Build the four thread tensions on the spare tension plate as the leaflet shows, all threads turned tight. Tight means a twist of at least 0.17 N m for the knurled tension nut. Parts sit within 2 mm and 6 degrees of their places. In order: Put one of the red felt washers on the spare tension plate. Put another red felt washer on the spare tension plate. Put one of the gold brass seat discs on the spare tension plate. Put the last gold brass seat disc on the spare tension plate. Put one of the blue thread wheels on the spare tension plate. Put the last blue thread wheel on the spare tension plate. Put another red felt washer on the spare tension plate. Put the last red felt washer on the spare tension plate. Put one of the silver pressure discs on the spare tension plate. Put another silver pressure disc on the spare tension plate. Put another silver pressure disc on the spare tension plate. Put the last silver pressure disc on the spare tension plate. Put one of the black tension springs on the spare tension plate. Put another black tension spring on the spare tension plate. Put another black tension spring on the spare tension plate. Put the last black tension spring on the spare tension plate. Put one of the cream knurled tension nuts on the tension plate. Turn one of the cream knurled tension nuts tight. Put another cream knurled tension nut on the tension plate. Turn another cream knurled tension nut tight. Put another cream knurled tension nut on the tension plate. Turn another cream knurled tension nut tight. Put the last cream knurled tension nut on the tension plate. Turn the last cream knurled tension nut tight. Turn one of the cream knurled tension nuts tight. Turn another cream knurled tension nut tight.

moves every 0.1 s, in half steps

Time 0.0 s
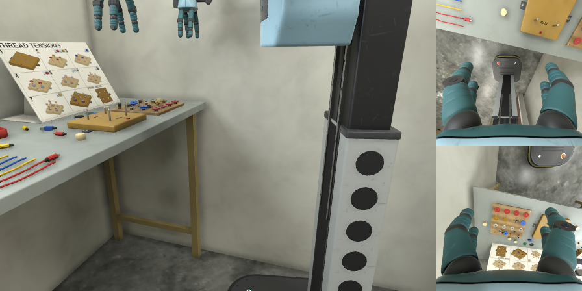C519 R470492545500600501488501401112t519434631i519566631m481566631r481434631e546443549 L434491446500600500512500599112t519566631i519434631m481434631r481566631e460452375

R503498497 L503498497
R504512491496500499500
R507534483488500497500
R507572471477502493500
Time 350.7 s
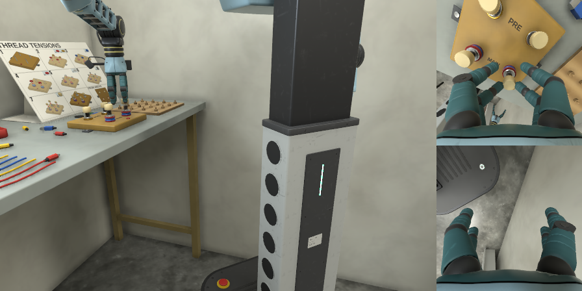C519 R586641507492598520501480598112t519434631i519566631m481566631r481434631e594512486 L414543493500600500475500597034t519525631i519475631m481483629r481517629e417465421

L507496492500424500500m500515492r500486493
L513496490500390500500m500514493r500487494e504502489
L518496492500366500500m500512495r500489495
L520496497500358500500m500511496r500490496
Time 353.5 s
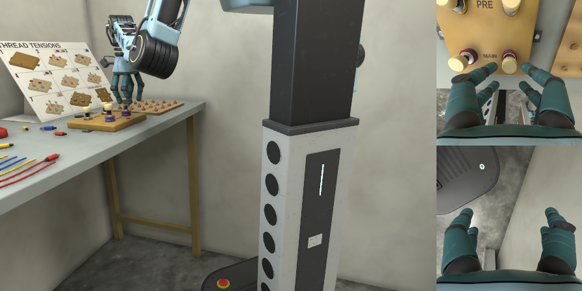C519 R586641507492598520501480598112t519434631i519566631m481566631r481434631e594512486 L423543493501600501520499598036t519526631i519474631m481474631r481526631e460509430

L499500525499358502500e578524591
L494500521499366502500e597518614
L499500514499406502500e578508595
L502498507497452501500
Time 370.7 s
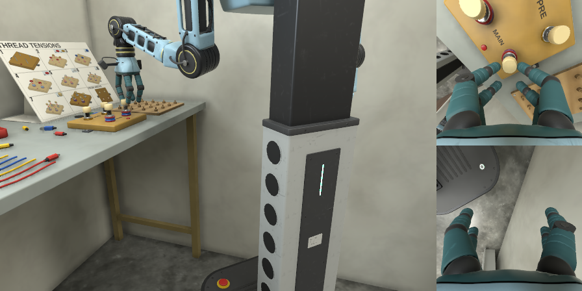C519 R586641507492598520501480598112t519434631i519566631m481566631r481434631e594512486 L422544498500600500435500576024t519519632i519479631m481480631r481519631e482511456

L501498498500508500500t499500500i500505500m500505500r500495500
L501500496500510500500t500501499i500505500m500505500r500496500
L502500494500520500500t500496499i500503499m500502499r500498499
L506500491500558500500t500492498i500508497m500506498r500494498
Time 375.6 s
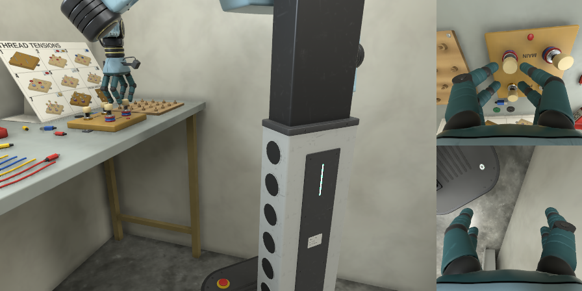C519 R586641507492598520501480598112t519434631i519566631m481566631r481434631e593512486 L414544496500600500469500405033t518524631i519475631m481476631r481523631e430486421

L502500477500362500500
L507500477500362500500
L511500478500364500500
L514500482498364499500
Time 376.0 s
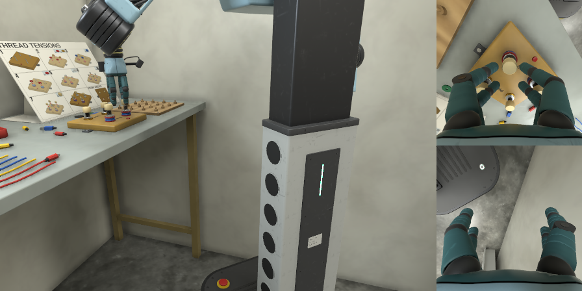C519 R586641507492598520501480598112t519434631i519566631m481566631r481434631e593512486 L414544492500600501551500414033t518524631i519475631m481475631r481524631e437493419

L519500486498362499500
L521500489499362502500
L523498492499370502500
L517498496499410502500
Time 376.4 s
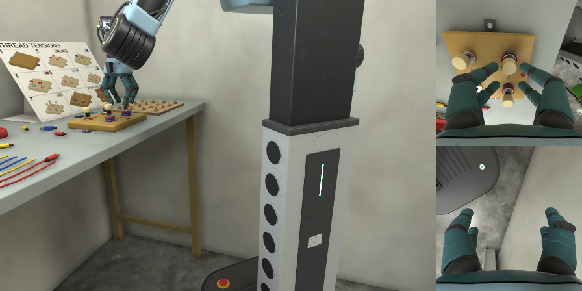C519 R586641507492598520501480598112t519434631i519566631m481566631r481434631e593512486 L417544490500600501598500479033t518524631i519475631m481475631r481524631e449502421

L510498497498454499500
hold
hold
hold
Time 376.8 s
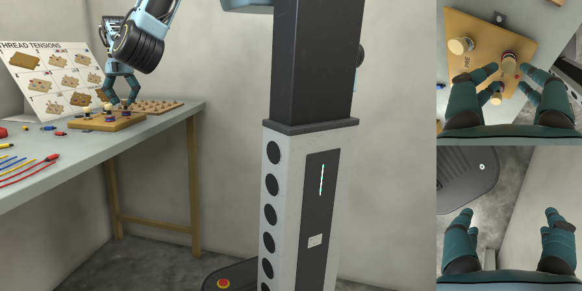C519 R586641507492598520501480598112t519434631i519566631m481566631r481434631e593512486 L418544490501600500600499499033t518524631i519475631m481475631r481524631e451504423

L502500501499502502500t500495500i500506500m500505500r500495500
L502500501501504503500t500498500i500504500m500503500r500497500
L500500500502506501500t500489497i500517495m500517495r500483495
L501498498500506500500t500496500i500505500m500504500r500496500
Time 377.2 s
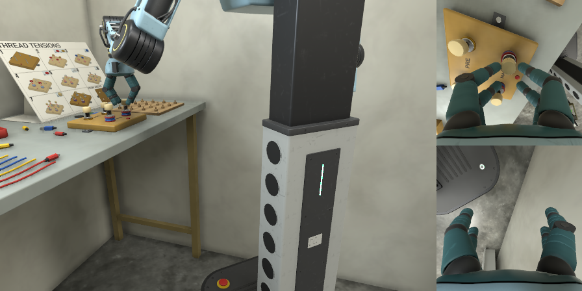C519 R586641507492598520501480598112t519434631i519566631m481566631r481434631e593512486 L418544490500600500600500498023t518519630i519481630m481481630r481519630e451504422

L499498497500510500500t500497501i500498501m500503501r500498501
L498498499500520500500t500503501m500500502r500500502
L493500502500556500500t500492497i500515495m500511496r500489496
L486500503500592500500t500481491i500531485m500526486r500474486
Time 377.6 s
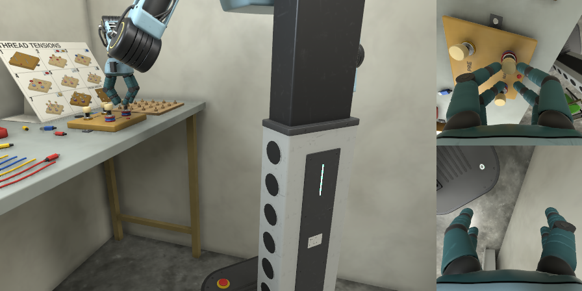C519 R586641507492598520501480598112t519434631i519566631m481566631r481434631e593512486 L418544490500600500599500484021t518518631i519481631m481487630r481513630e449502422

L483498506500618500500t500473486i500541474m500535476r500465476
L485498511500628500500i500539476m500526482r500474482
L486498514500632500500m500525483r500475483
L489498517500628500500t500475488i500538477m500524484r500476484
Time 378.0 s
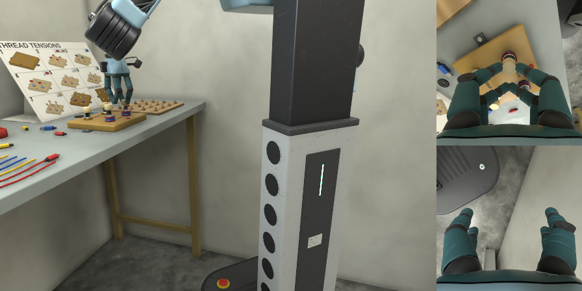C519 R586641507492598520501480598112t519434631i519566631m481566631r481434631e593512486 L415544492500600500561500421017t519516630i519483630m481495626r481505626e439494419

L494498515501606498500t500476488i500537477
L497498512501578498500
L499498508501546498500i500537478r500477485
hold
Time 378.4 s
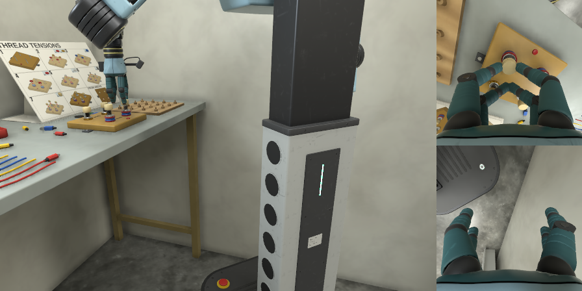C519 R586641507492598520501480598112t519434631i519566631m481566631r481434631e593512486 L414544494500600500512500401017t519517630i519483630m481495626r481505626e432489420

Lt500477489i500536478m500523485
hold
Li500536479r500478485
Lt500476488i500537477m500524484r500476484
Lt500475487i500538475m500525482r500475482
L502498501500506500500t500474487i500539475m500526482
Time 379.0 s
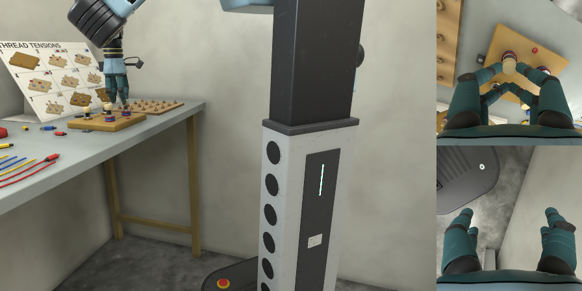C519 R586641507492598520501480598112t519434631i519566631m481566631r481434631e593512486 L414544494501600500509500400017t519517630i519483630m481495626r481505626e432489420

L501498503500518500500
L502498507500536500500
L502498512500560500500
L503498514500580500500
